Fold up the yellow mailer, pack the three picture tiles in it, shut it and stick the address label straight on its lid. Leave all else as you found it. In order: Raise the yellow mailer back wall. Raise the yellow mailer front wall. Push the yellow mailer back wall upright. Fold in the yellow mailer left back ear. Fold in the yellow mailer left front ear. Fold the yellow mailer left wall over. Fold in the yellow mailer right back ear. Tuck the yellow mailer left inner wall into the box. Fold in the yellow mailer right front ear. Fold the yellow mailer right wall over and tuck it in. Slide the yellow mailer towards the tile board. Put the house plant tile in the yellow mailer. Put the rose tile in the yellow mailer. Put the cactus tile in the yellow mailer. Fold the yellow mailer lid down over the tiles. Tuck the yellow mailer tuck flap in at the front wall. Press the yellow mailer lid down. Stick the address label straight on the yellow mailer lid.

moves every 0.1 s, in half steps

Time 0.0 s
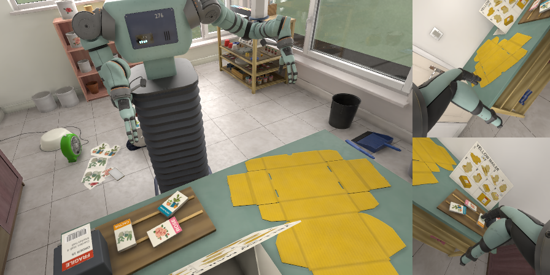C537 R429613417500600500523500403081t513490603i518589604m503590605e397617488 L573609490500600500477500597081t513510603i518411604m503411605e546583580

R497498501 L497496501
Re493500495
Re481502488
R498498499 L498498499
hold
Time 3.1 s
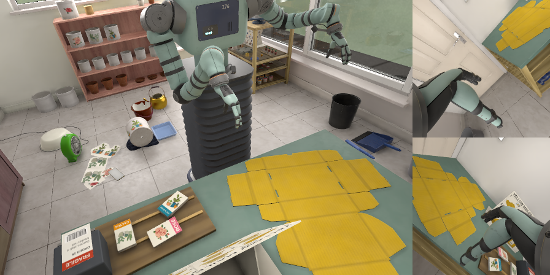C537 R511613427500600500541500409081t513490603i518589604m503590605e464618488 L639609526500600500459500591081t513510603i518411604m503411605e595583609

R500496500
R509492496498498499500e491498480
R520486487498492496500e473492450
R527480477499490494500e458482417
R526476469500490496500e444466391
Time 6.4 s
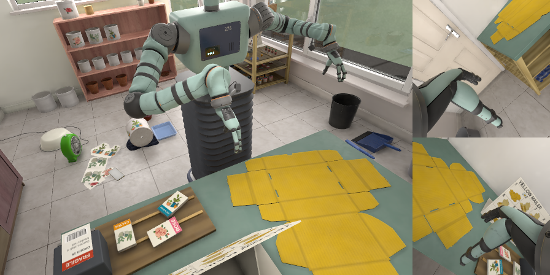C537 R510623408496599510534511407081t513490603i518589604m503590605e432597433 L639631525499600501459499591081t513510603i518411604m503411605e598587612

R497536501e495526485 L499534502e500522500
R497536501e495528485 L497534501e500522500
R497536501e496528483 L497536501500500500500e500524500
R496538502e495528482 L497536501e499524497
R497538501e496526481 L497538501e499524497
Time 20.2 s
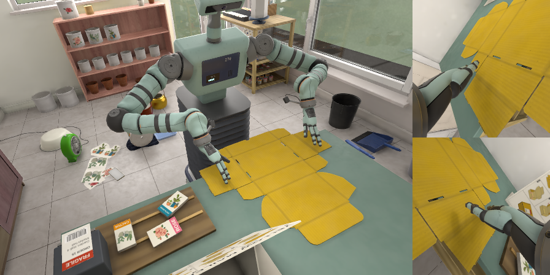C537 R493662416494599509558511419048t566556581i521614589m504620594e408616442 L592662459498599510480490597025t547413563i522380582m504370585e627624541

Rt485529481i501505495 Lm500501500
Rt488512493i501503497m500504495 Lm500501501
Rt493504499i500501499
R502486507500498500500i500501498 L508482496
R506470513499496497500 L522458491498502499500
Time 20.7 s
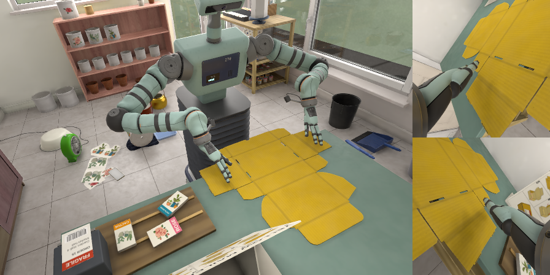C537 R493660417494599509559510420024t547587563i522618584m503628586e408615442 L593659459498599510480490598025t547413563i522380582m504371586e627623541

R519476530496488494500i500502497 L532460482493510502500
R535500556495478492500 L538484471487520501500
R545518570493470489500 L543504465482524502500
R548522573492468488500 L544514461480526501500
R548520573492470488500 L545514459478528501500
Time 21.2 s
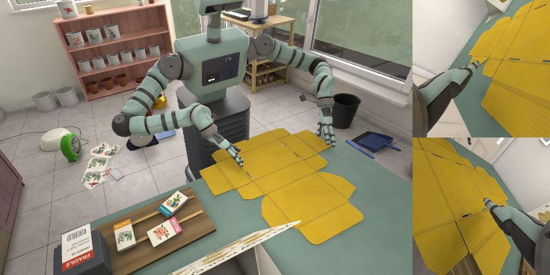C537 R504663433502600501577499436024t547587563i522618584m503628586e410622443 L604658449497600497501503600025t547413563i522380582m504371586e627623544

R546520572493470489500 L545514459478530502500
R543520574494470487500 L544516461478530502500
R546520572492470486500 L544516461478528501500
R546522572492468488500 L542516460478528501500
R544522572492468488500 L543516458478528501500
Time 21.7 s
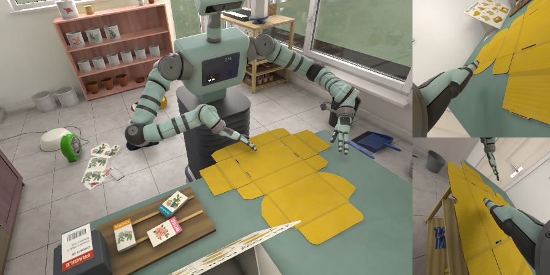C537 R516668450512599496590487459024t547587563i522618584m503628586e417636447 L616663438491598480525522594025t547413563i522380582m504371586e624629541

R542522567493472489500 L544520456483526500500
R536522558495476490500 L539526453485522501500
R521524540496484492500 L531536450487518501500
R506528517 L525542450489514500500
R499530504 L501538456494508500500
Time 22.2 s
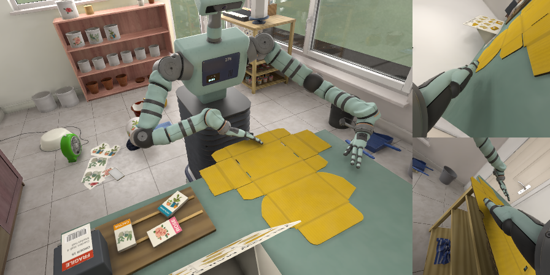C537 R525677463520598494595479476024t547587563i522618584m503628585e422645452 L626673422482593469543536583025t547413563i522380582m504371586e615634521

R497530503 L472528466
R497522503i501502497 L456516475
L448504479499500497500
Rm500499502 L446498478
L444496477
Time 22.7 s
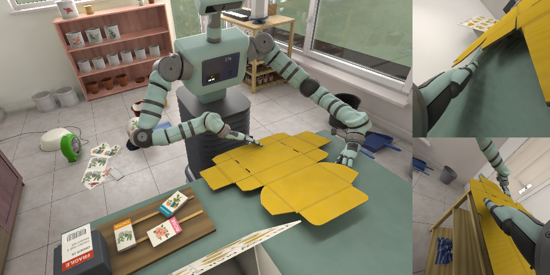C537 R525680463521598494595478476025t547587563i522618584m504630583e421647455 L615677415483593468543536582025t547413563i522380582m504371586e610636515

Ri500502497 L444496477
Rm500497504 L444496479
R504484500502502501500m500498503 L461496485
R510460495502506501500 L482496496
R525454490499514502500 L496496500
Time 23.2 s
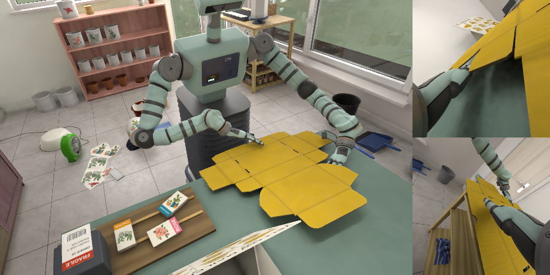C537 R526675462520598494594479473024t547587563i522618584m504629586e423646453 L603677410483593468544536583025t547413563i522380582m504371586e607638513

R543466488498522499500m500501498
R558480487499528497500e577534511
R569488487497532497500e590540523
R573494487497536497500m500501498e594540533
R576496485498536495500
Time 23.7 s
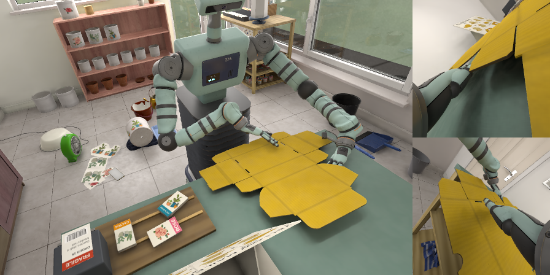C537 R544672458520597488581477447023t547587563i522618584m504627588e444656458 L604677410483593468544536582025t547413563i522380582m504371586e607638513

R566500488497532497500 Li501499499
R550508491497524497500
R533516493497516497500
R515524495498510499500
R505530498m500502497
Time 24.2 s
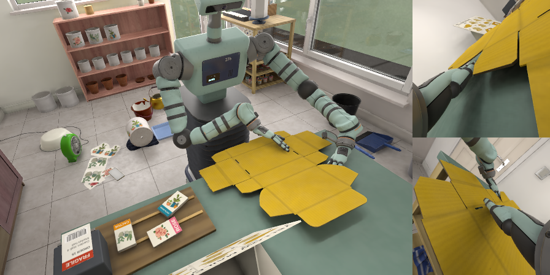C537 R555676455519597482570474434024t547587563i522618584m504629586e459660465 L604677410483593468544536583025t547413563i523379581m504371586e607638513

R503534499502502501500e501498496
R503530499503502503500m499501499e502498494
Ri501500499 Li500500499
Ri501497503m500498502
Rm500498502 Li499500499
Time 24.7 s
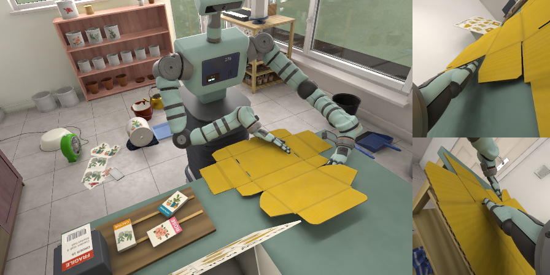C537 R556680455520596481569473433028t547587563i522623579m504633581e459660465 L604677410483593468544536583025t547413563i523380581m504371586e607638513

Ri501497502m500497503 Li499500500
Ri501496504m500496504 L497472501497506501500
Ri501496504 L496440499495516502500i500500501
Ri501495504m500495506 L495420507497520501500
Rm500493508 L494418521500522500500t500499498i501499499
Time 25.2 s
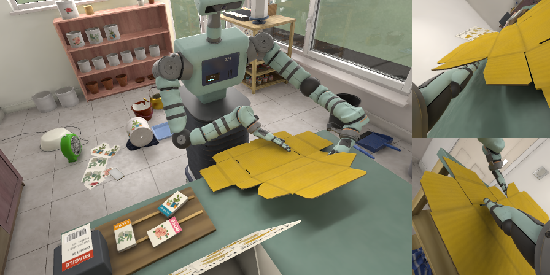C537 R556679455521596480569471434030t547587563i522625576m504635576e458660465 L603664412479593469553537576025t546414564i522380582m504371586e609634512

Rm500491511 L492424533503524499500
Ri501495505m500490513 L492430546507524498500
Ri501493507m499489514 L490436556508526495500t503499497
Rm499489513 L488442562507530492500
Ri501494507m499490512 L484452567509530493500t504500498
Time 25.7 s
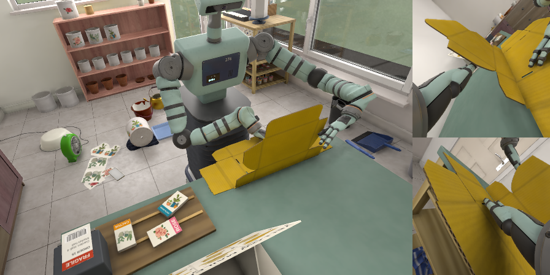C537 R556680455520596481569473433027t547587563i523622577m504632581e459660465 L600648426478595480572530563024t545412562i523379581m504371586e618626518

Ri501494507m499490511 L480466571510530491500
Ri501494507m499490512 L476484572511530487500
Ri501494507m499489512 L467500571511528487500t504501499
Ri501494508 L461516566509522486500
Ri501493508m499489512 L456530561509516486500t504502500
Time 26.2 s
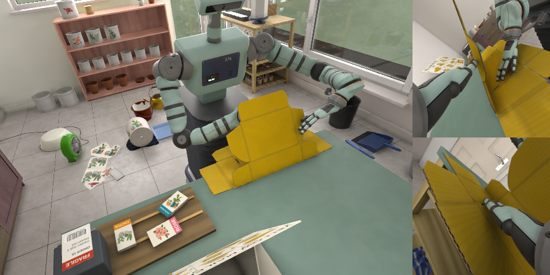C537 R556679455520596481569472433027t547587563i523622579m504631582e459660465 L592648446488599493588514545024t547412561i523379581m504371586e624622527

R496510500m499488513 L457542552509512486500t504502500
L458552544507506488500t503502501
Ri501493508m499487514 L482524519
Rm499485515 L518474485498498506500
L543450458495494513500t502501501
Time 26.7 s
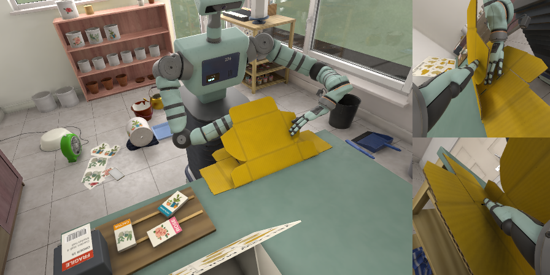C537 R556679455520596481569472433026t547587563i523621580m504631583e459660465 L590651450491599495589511544026t549413562i523379581m504371586e624624531

Ri500492509m499486514 L548452445493492512500
Rm499485514 L547464436494492511500t500501501
L546476432495492509500t499500501
Rm499485515 L548490428495490507500t498500501
Rm499484515 L548506428494486504500t499500501
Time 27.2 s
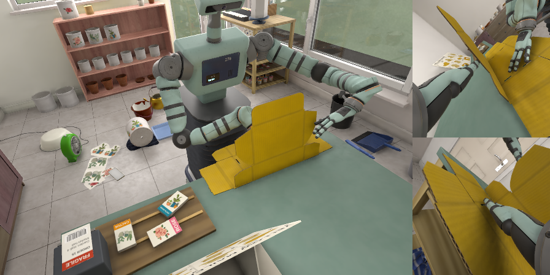C537 R556679455520596480569472434026t547587563i523621581m504630584e459660465 L603645432481598490584521550026t548414563i523379581m504371586e621620517

L559508462495488502500t498500500
Rm499483515 L574502514498492499500t499499500
R490496505 L578498548499494497500
R478468509506500507500m499484514 L570498560501496498500
R462454516500502500500i500494506m499486512 L534498568501498496500
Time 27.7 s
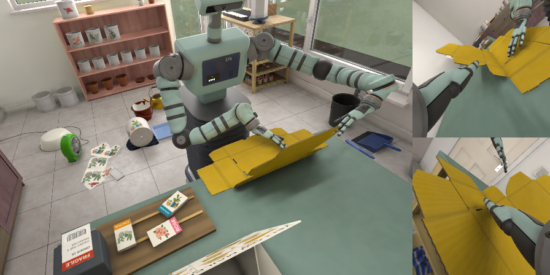C537 R553674456520596481569472433016t547587563i523614588m503618596e458660466 L622647439482597487580522555025t547413563i523379581m504371586e623618520

R447450521491502490500i500502498m499488508 L492502580503502492500
R435450527482500480500i500505495m500505496e437504502 L461506582505504491500
R428456529477500476500i500506493m501511491e423498499 L445508569507504494500
R428460529475502476500i500504495e420496503 L430512538507504494500
R428460529475502476500m501508492 L418516502506502496500
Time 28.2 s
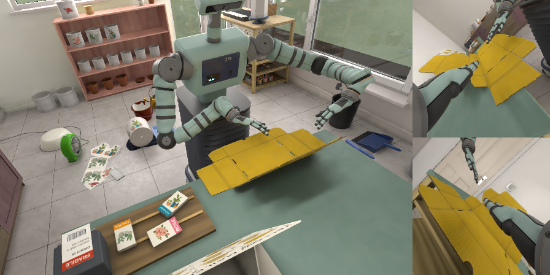C537 R538663462536586465561450439021t547587563i523619583m504623592e441662468 L612649455489599492583514554025t547413563i523379581m504371586e628620539

R435474525477502476500m500506494 L412520478504502495500
R447494521482500480500 L409518469504502495500
R467524515487500489500 L407516468504502495500
R485554507e470490500 L406516467504502495500
R495552502e486494497 L407516468502502494500
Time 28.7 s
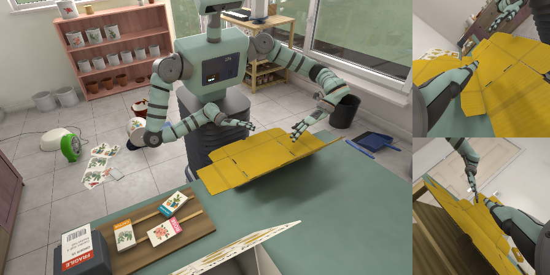C537 R527667466547574452553433448025t547587563i523620581m504629586e425659470 L585655446494600497585507553025t547413563i523379581m504371586e623625529

R497524501 L407516468503502492500
L407518468505502493500
L407516468504502495500
L434510478501502496500
L471502491
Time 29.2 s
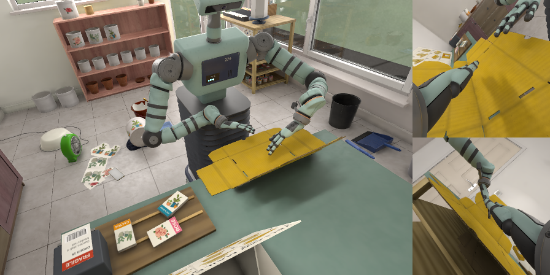C537 R526669466547574452553433447025t547587563i523620581m504629586e425659470 L564660438500600500586500551025t547413563i523379581m504371586e615628514

hold
hold
hold
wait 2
R499498502
L501496503
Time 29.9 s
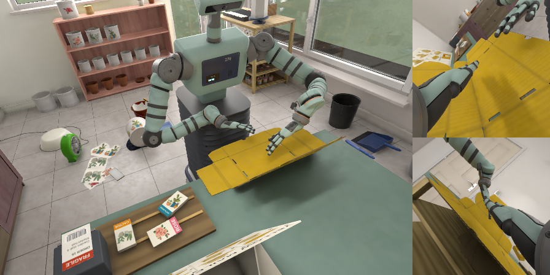C537 R526669466547574452553433447025t547587563i523620581m504629586e425659470 L564660438500600500586501551025t547413563i523379581m504371586e614628514

hold
hold
hold
Lt504502501i499502503
Lt517518511i498509510m500506506
Lt517542526i497518516m500516513
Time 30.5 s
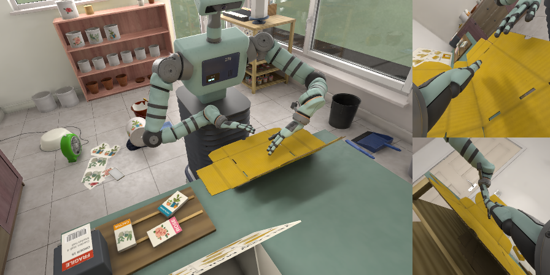C537 R526669466547574453553433447025t547587563i523620581m504629586e425659470 L564660438500600500586501551029t557421568i521384587m504375589e614628514

Lt497566538i496524518m500527516
Lt460577532i497523514m500529513
Lt451561517m500521507
Lt462534504m500513503
Lt483516497
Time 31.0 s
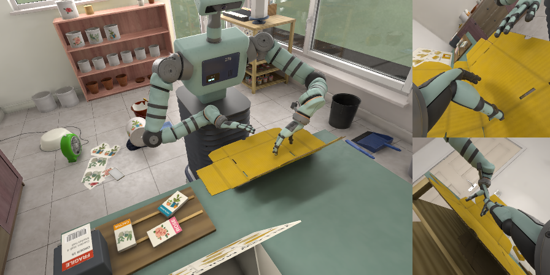C537 R526669466547574453553433447025t547587563i523620581m504629586e425659470 L564660438500600500586501551081t517506605i518410604m504409605e614628514

Lt493507498
Rt504498501i499499502
Rt517482511i498491510m500494506
Rt517457527i497483516m500484513
Rt497434538i496477518m500471517
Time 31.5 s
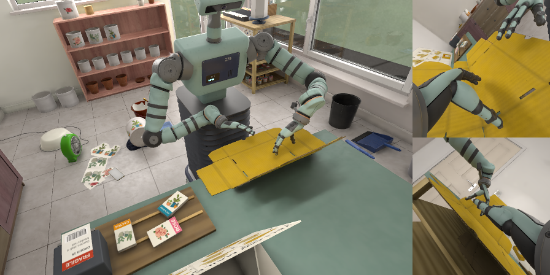C537 R526669466547574453553433447039t564562579i521609593m504618595e425659470 L564660438500600500586501551081t513511603i518410604m504410605e614628514

Rt460423532i497477514m500471513
Rt451439517m500480507
Rt463467503m500488502
Rt483484497
Rt493498499i500498500
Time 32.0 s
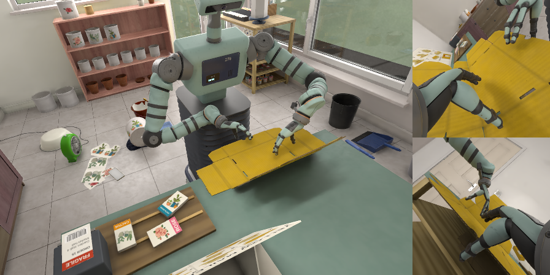C537 R526669466547574453553433447081t515492604i518590604m504590605e425659470 L564660438500600500586501551081t513511603i518410604m504410605e614628514

R499498497501498498500t497506500i500494501m500493500 L492506504500498500500
R497498490t498512501i500489501m500488500 L482522508500494500500
R497496486500498500500i500492501m500487501 L479530509500494500500
R497496486t500507500i500494500m500495500 L484528509500496500500
R497498486500498500500t500503499i500495500m500495500 L491524507
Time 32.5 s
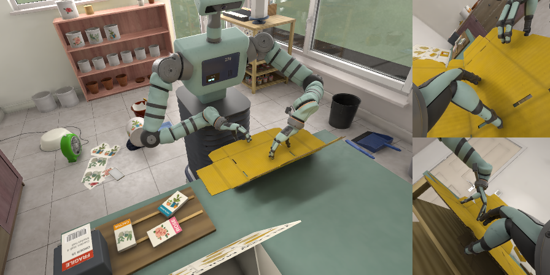C537 R526669463548574454553433448061t513505606i518578605m504578605e423657467 L560667440499600500584500555081t513511603i518410604m504410605e613632515

R495498485498496499500t500495499i500498500m500499500 L497522503
R495498485t500503500i500491500m500493499 L499518502
R497498484500498500500t500501499i500498500m500498500 Lm500500501
R499484487504498501500t500506500i500495500m500498500 L500516500503500497500t500499500
R501464492506500507500t501518498i499489499m500494499e509492482
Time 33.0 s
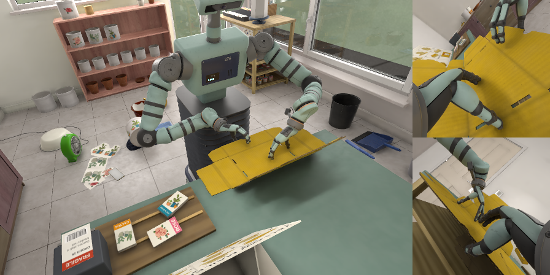C537 R525668459549575455555434449055t513505605i518572605m504573605e421654464 L560667440498600498584503555081t513512603i518410604m504411604e612634516

R503452491509500510500t500499500i500502500m500501500e520496480
R507450486510500512500t499496499e528500483 Lt500498501m500500502
R511452481513502516500t499493499e538504484 Lt500497501
R516454474515504516500e547504483
R519462466517504517500e554502481
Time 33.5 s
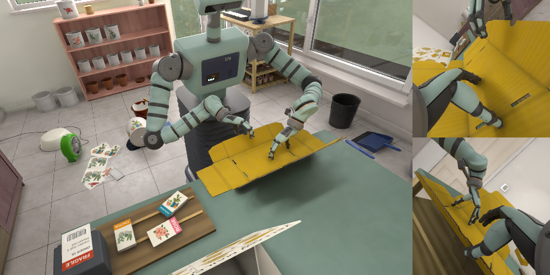C537 R528655454537586465562449440060t513501604i518574605m504574605e429653459 L560667440498600498583503555081t513511603i518410604m503410605e612634516

R520470463518504520500t499502500e557500478 Lt500497501m501500502
R520478458520504520500t499503501
R521484454520506520500t498504501
R524492453520506520500t498506501 Lm501501502
R524502451520506520500t498509501
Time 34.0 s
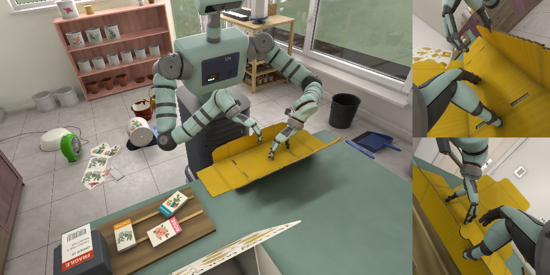C537 R533652443518597482567474430063t513498604i518574605m504574605e445653454 L560667440498600498583503555081t513510603i518410604m503409605e612634516

R522510453520506520500t498510501e544482478
R519518454522504521500t499511500 Lt499498500m502502502
R518526458522504521500t499511500
R517532459522504521500t499511500
R513524471518504515500
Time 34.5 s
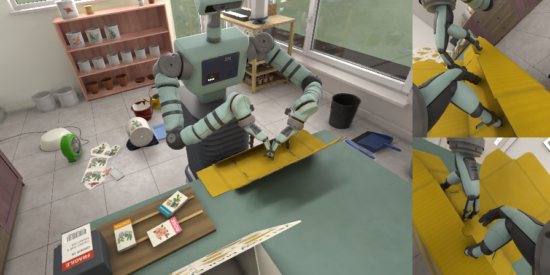C537 R538657434500600501567500425059t512503604i518574605m504574605e456648449 L560667440498600497583503555081t513511603i518410604m503409605e612634516

R506510485508502507500i500501500m500501500 Lt499497500
R498492499496500499500t499503501i500507500m500507500 Lm502503501
R495474513488500491500t499498502i500512500m500512500 Lt499496500
R491470524489502490500t500492500i500513499m500514500 Lt499495501
R486476531490502492500t500490498 Lt499493502m503504502
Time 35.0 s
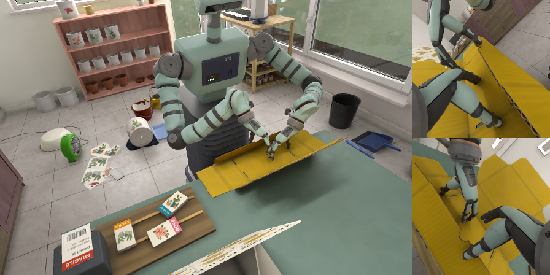C537 R538654435502600499566498425076t512497605i518586605m504585605e457648449 L560667440498600498583503555081t513510602i518410604m503409605e612634516

R483482534494502493500t501492498 L497516503
R481484535495504496500t501494498 Lm503505502
R479480533 Lt499494501
R481472527501502498500t500498499
R475468504503500492500t500499500 L499516502
